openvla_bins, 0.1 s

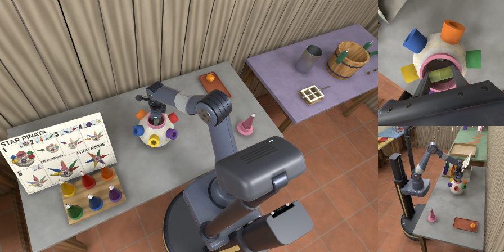R -165 -35 1277, -12 50 86, -2 -86 50, 49. Base. Camera 1275, 12 -50 -86

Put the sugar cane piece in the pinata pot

128 128 128 128 128 128 96 128 128 128
